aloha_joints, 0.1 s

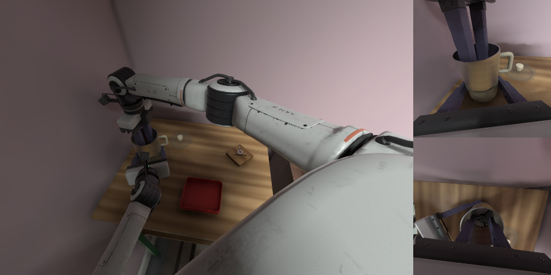R joints 78 6 -79 39 -104 87 -10, 618 -112 75, 0 0 -100, 66 -75 0, 40. L joints 25 -8 -49 69 147 37 52, 618 -112 25, 86 -30 -40, -33 -94 0, 85. Torso joints 391. Base. Head -35 46. Camera 135 -46 561, 57 -40 -72, -58 -82 0
[0.434, -0.132, -0.849, 1.200, 2.572, 0.646, 0.913, 0.67, 1.366, 0.106, -1.384, 0.673, -1.823, 1.513, -0.170, 0.31, 0.391, 0.000, 0.000, 0.000, -0.617, 0.803]

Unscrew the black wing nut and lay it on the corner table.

[0.435, -0.132, -0.849, 1.194, 2.575, 0.645, 0.912, 0.59, 1.361, 0.107, -1.369, 0.676, -1.837, 1.518, 0.310, 0.31, 0.390, 0.000, 0.000, 0.000, -0.615, 0.802]
